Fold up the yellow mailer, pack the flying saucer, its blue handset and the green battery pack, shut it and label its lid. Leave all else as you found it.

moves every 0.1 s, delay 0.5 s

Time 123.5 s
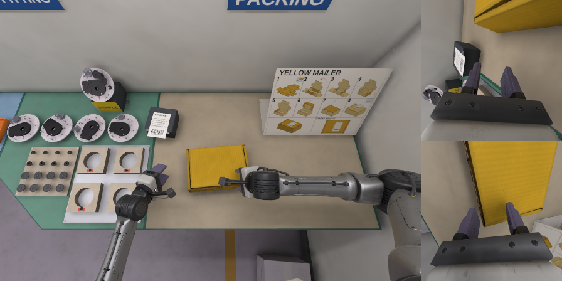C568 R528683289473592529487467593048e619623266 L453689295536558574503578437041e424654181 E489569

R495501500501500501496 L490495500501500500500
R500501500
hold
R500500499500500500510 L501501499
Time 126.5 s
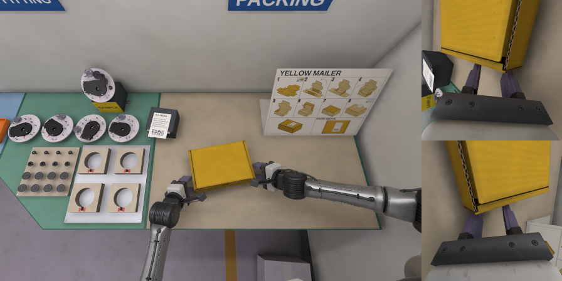C568 R543697299450575544485443581040e630618255 L475697287531569565514565425041e449656176 E489569

hold
R496499499
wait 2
R495497500497500501500 L504497502497500499500
R495493502493500500500 L504493503493500498500
R495488506489499499500 L504488507490500497500
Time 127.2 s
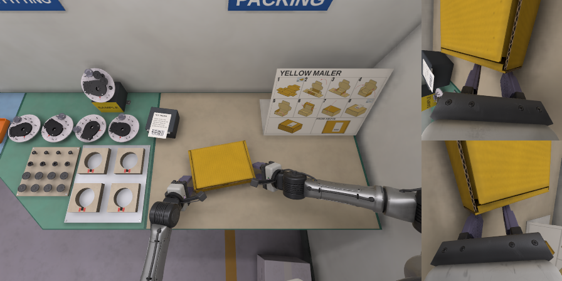C568 R543697299451575544485443581040e630618255 L475697287531569565513565425041e449656177 E489569

R494485507486499499500 L503484509486500496500e508504523
R494482509483500498500 L503482511483501496500e508504531
R494482510481500498500 L503482512482501495500e506504536
R493482512481500498500 L502483513482500495500e504504540
R493483513481500498500 L501483514482500496500e504502542
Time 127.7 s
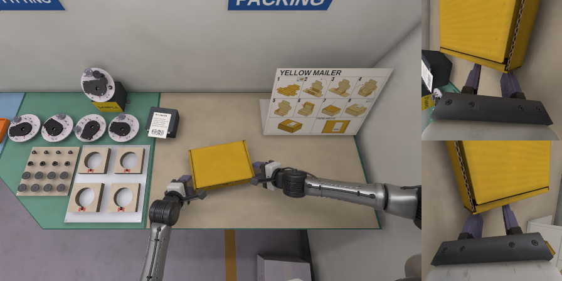C568 R542696300451577541485446583040e630616258 L475696287531572562514561422041e450656178 E489569

R494484513481500497500 L501484515481500496500e504499545
R495485515481500497500 L500485517481500495500e504497546
R494486517481500498500 L499486518482500495500
R494487517482501498500 L499487517482500496500
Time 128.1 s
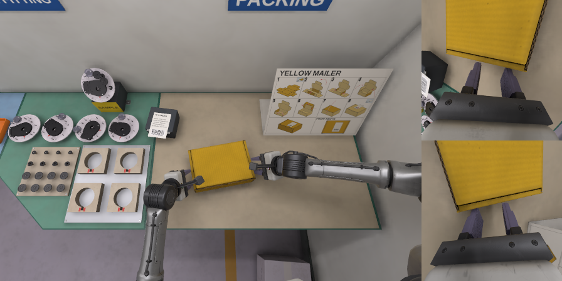C568 R542689303455586522483468593040e629607271 L475689291535583544516541410041e452658190 E489569

R494489516483501498500 L499489516483499497500
R494491514485501498500 L500491515486499497500e496491535
R495494510489501499500 L500494511490500497500e492493525
R495496506494500500500 L501496507494500498500e492496515
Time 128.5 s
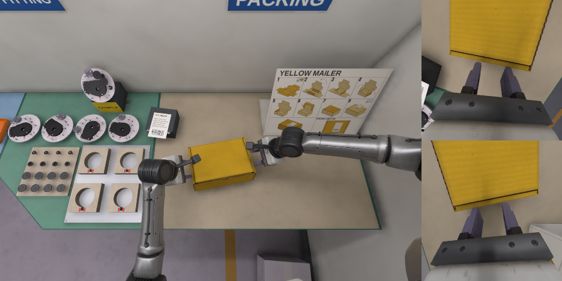C568 R540683309459591497482495598040e624599282 L474682297539590519517513402041e453658208 E489569

R496498502497501500500
L503499501499499499500
R497499500
hold
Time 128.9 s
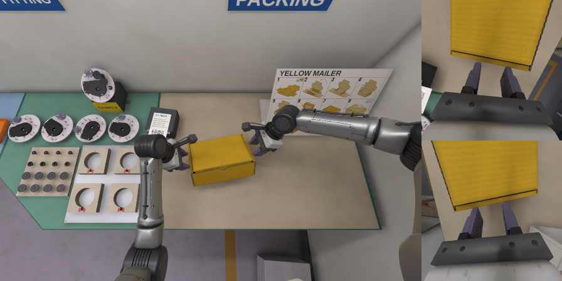C568 R539678316463589475483520596040e617598289 L473678304543590497518489402040e452655225 E489569

hold
R497499500
R498500498502500501500 L503500498502499499500
R499503493507500502500e507496496 L504502494507499500500
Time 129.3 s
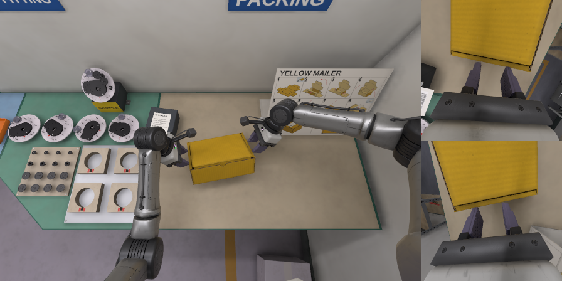C568 R539677318464588469483526595040e615599291 L472677306544590492517483403040e450654230 E489569

R500506488511501503500 L505505489511500502500
R501507484514501503500 L506507485514500502500
R501508484515501503500 L506508485516499502500
R500509484515501504500 L505509485516499502500
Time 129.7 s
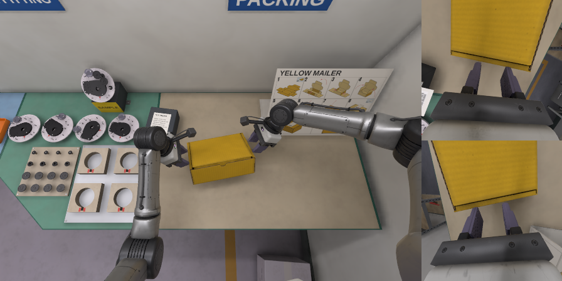C568 R539677318464588469483526595040e615599291 L472677306544590492517483403040e450654230 E489569

R500510485515501504500 L505509486516500502500
R500510487515500504500 L505509487515500502500
R502510489513500503500 L503510489514499502500
R502508491511500502500 L502509491511500502500
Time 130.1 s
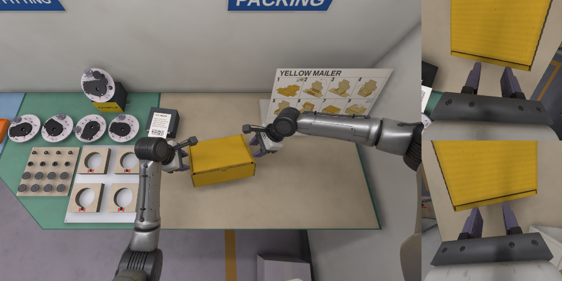C568 R540679314461591483482511598040e619597287 L473679302541591505517497402041e449656220 E489569

R502506493509501502500 L501507493509500502500
R502505496507500502500 L499504495507500501500e502500483
R503504497504500501500 L498503496504500500500
R505502500 L495502498
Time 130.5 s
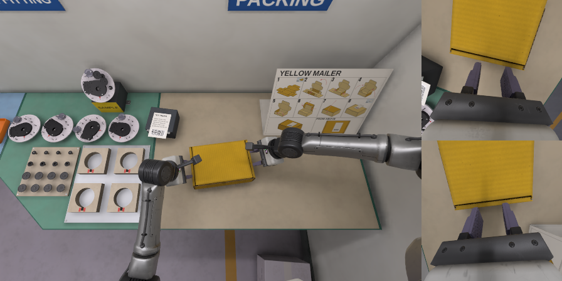C568 R540684307457590503482488598040e625599281 L475683296538589526517521404041e448659204 E489569

R508501501 L492502498
R510500502 L490501498500500501500
R510500502 L491500498
L495500499
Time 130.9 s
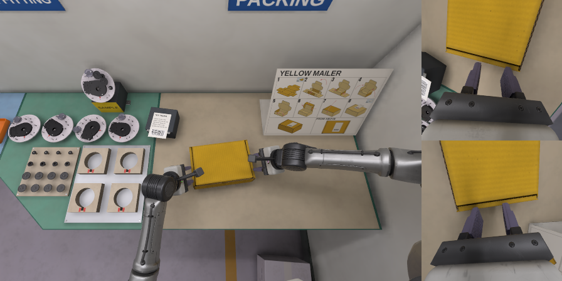C568 R541687304454587516483474595040e628603275 L475686292536585538517535408040e448659194 E489569

hold
hold
hold
hold
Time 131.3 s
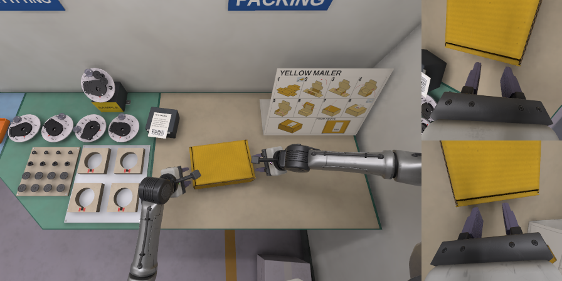C568 R544687304454587517483473595040e629602274 L472686292536585540517536408041e446659193 E489569

R501487500498501496500
R499475498496502491500
R488477491495503487500
R475486482494503485500e477509522
R464493475493504483500e463517530
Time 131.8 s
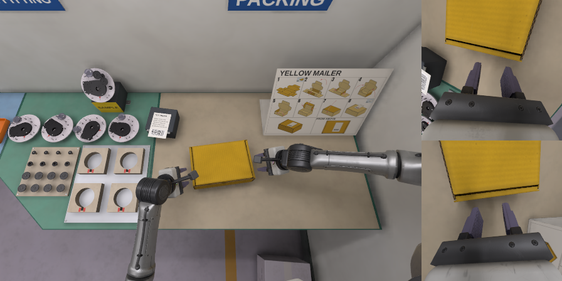C568 R545687305454587517483473595040e630601273 L471686291536585540516536408041e445659192 E489569

R460496472492504482500
R459496471492504481500
R460498472492504483500
R460507481495502489500
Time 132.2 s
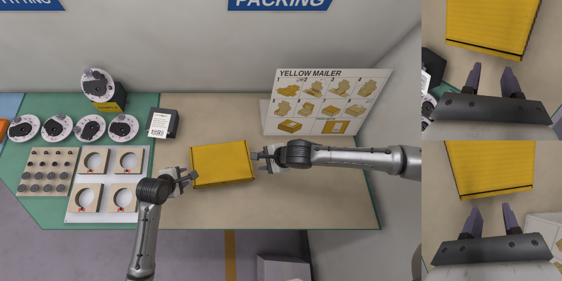C568 R543679303465593514483479596040e629599276 L471686291536585540517536408041e445659192 E489569

R463516491
R477518496
R493515498
R501512500
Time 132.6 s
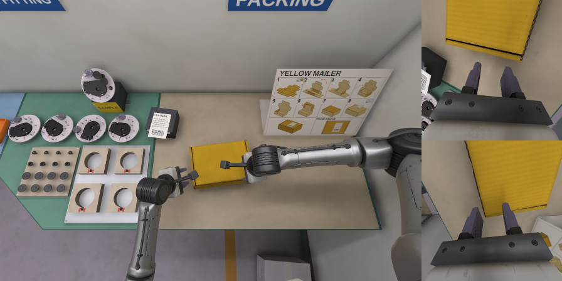C568 R525677290494600503486496599040e603611292 L471687291535585540517536408041e445658192 E489569

R501511501
R500512500
R500511499
R500507500
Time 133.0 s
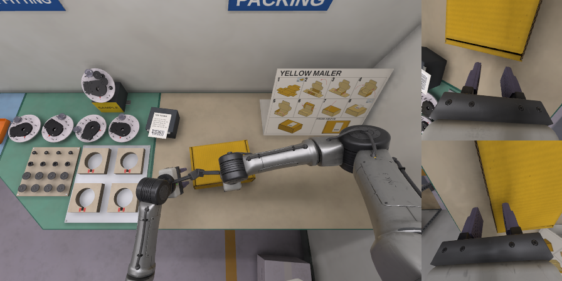C568 R512682286501600500487500599040e591617294 L471687291535585540516536408041e445658192 E489569

R500504500
hold
hold
L476492499516502503486
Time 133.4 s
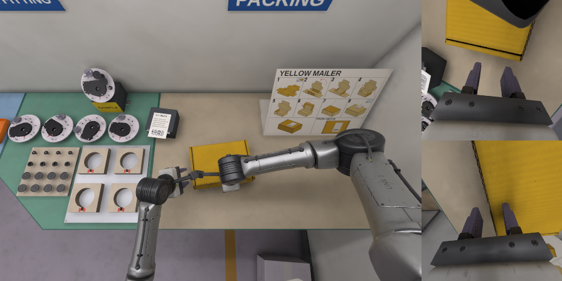C568 R512687286500600500487500599040e591619292 L471687291535585540517536408041e445659192 E489569

L454484502532504506500
L445485516537505508500e454492474
L450489536537506509500e453493498
L452490548537506509500e445490516
L455491547536506509500e434484528
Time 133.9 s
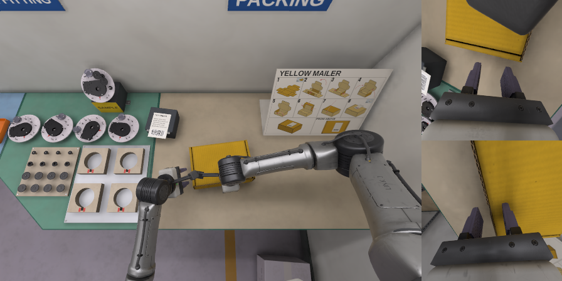C568 R512688286500600500487500599040e590620292 L471686292536584542516539409041e442658189 E489569

L465498542530504507500e435479538
L478507538523502504500
L492517532515500501500
L500522526509500499500
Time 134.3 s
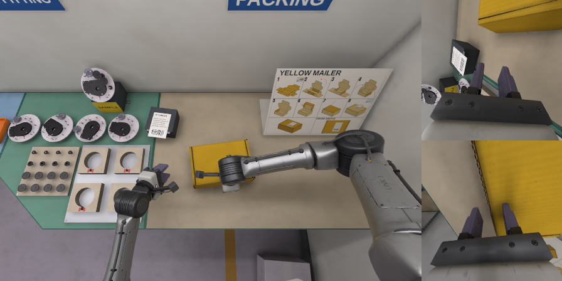C568 R512688286500600501487499599040e591620292 L452681299532559574505577436027e427656184 E489569

L504515515
L500505505
L500502499
hold
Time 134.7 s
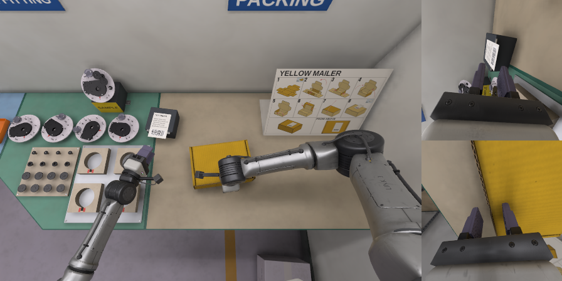C568 R512688286500600501487499599040e591620292 L437681320534522591493597479027e397645206 E489569

R500503499 L500500501
R500498499 L503501509
R500492499499501500500 L506503517
R501480502500503500500 L507503519
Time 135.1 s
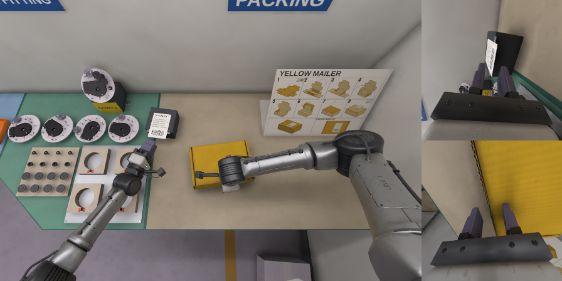C568 R512688286500600501487499599040e591620292 L438686325534517592494599484027e395643213 E489569

R504472506500507500500e507486507 L506502516
R511479515500519500500 L505502513
R518491523500530500500 L504502512
R515498516499523500500 L503502507
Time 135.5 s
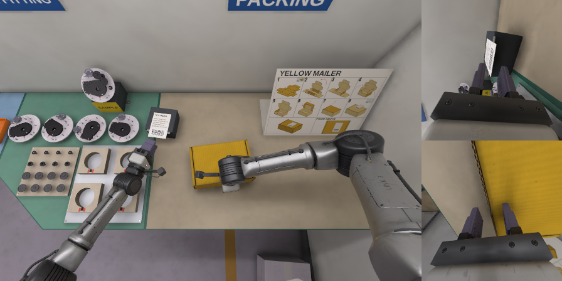C568 R512688286500600500487500599040e591619292 L438687327534517592494598484027e396643215 E489569

R506500506
R499501500500501500500 L499501499500500500500
hold
R500500500
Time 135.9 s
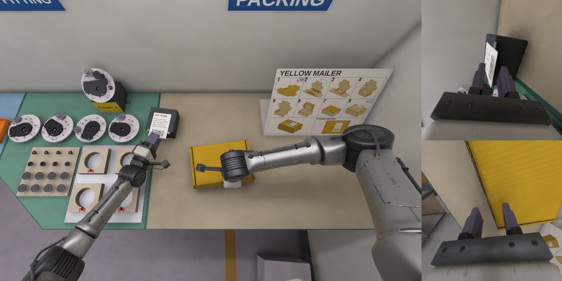C568 R515679289500600501502499600040e594615294 L441688334534517592494599484027e399644222 E489569

R502500502500503500490 L500500500500500500473
R510499512500517500500
R519498524500532500500
R524497530500539500500
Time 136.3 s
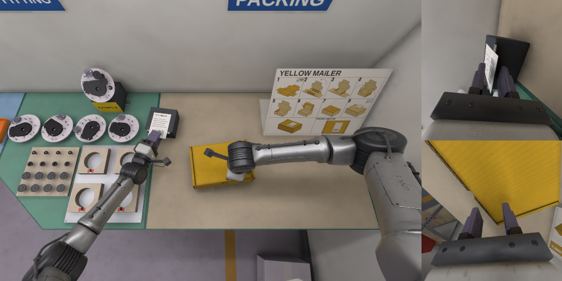C568 R518678294500600500522500598040e598615292 L442688336534517592494599484027e400643225 E489569

R524497531500541500500
R523497530500541500500e515495494
R523497530501541500500
R524497531501541500500
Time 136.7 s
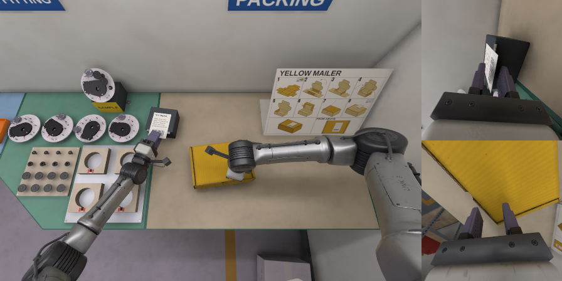C568 R521678297500600500538500592040e602615290 L442688336534517592494599484027e400643225 E489569

R523498528500538499500
R514498517500523500500 L500503500
R504499506500508500500
hold
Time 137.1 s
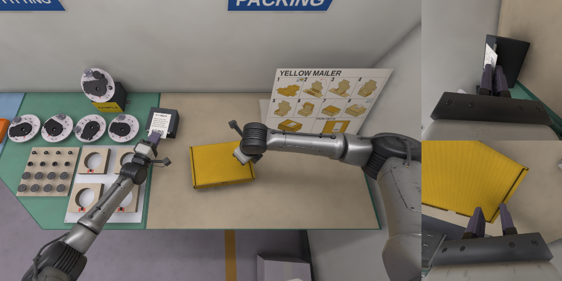C568 R530677309500600499580500560030e607613287 L442688336534517592494599484003e400643225 E489569

hold
hold
hold
hold
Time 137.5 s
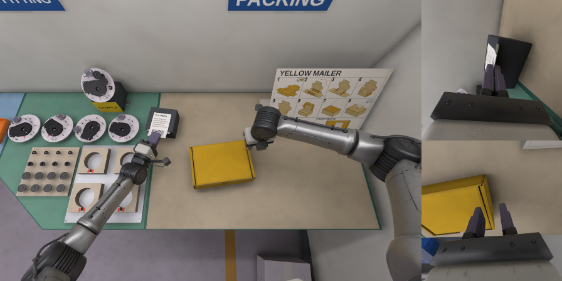C568 R539676320500600500599500513030e611613285 L442687336534516593496599485001e400643224 E489569

Le507504496
Le511507493
Le510507494
Le509507494
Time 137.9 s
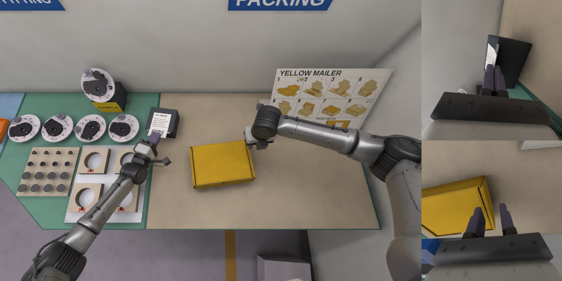C568 R539676320500600500599500511030e611613285 L442687336534516593496599485001e400643224 E489569

Le509507495
Le509506495
hold
Le509505497
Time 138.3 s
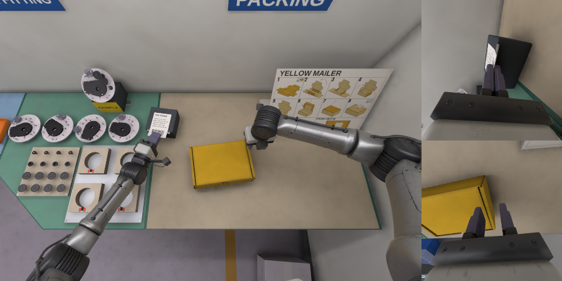C568 R539676320500600500599500512030e611613285 L442688336535516593496599485000e402645223 E489569

hold
Le509505496
hold
Le509504497
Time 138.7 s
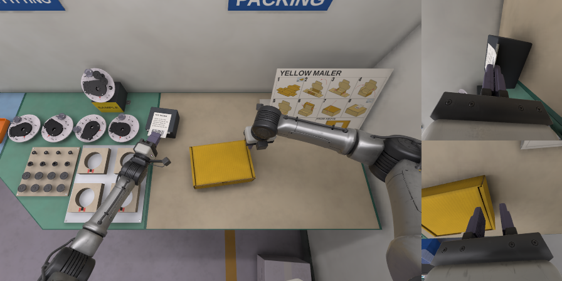C568 R539676320500600500599500512030e611613285 L442687336535516592495599485000e405647221 E489569

hold
Le509505497
hold
Le510505497
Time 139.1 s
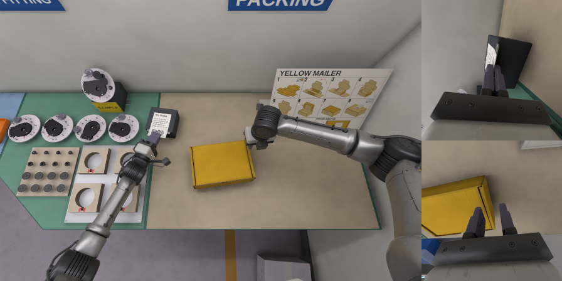C568 R539676320500600500599500512030e611613285 L442687336535516592496599485000e408649219 E489569

Le513505497
Le512505497
L499500496
L497494490
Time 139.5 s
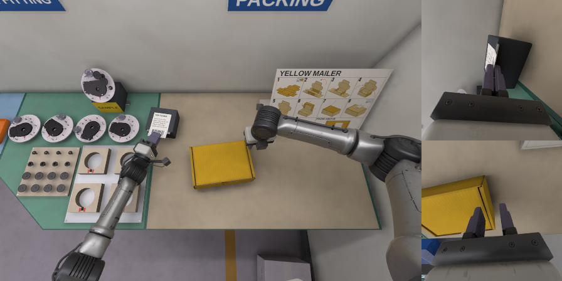C568 R539676320500600500599500512030e611613285 L442687336535516592496599485000e412651218 E489569

R500500499 L492476480
L490458474
L504457475501499500500
L525468479502497500500
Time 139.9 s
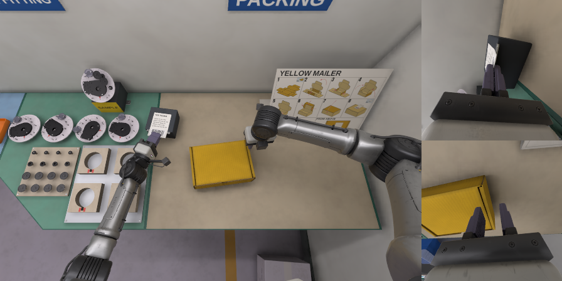C568 R539676320500600500599500512030e611613285 L442687336535516592496599485000e416653216 E489569

L547481484503496499500
L558489488504495499500
L562492491504494499500
L563493490504493499500e558522491
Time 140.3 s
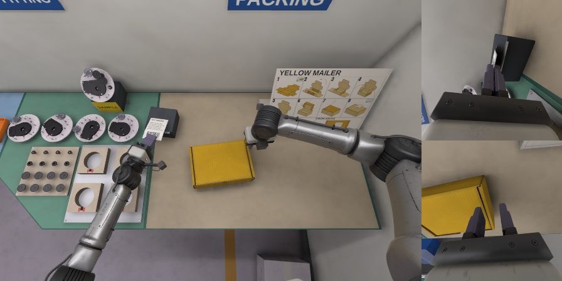C568 R539676320500600500599500512030e611613285 L439678328534517592494599484000e402648210 E489569

L560495484504493499500e563518483
L558497476504494499500e570514471
L556499471504494499500e573508465
L555500470504494499500e568501467
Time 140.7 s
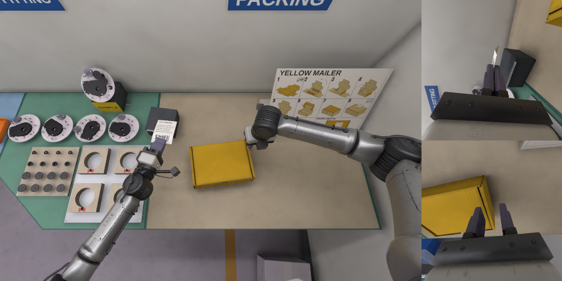C568 R539676320500600500599500512030e611613285 L459667320528513595496599488000e411652204 E489569

L554500471504494499500e552497477
L553500472504494499500e535496488
L544509477503495500500e519498500
L532519482502497500500
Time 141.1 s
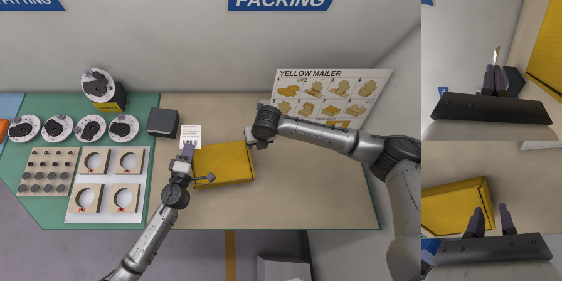C568 R539676320500600500599500512030e611613285 L482666314519507598498600493000e432658197 E489569

L517517490501498500500
hold
hold
hold
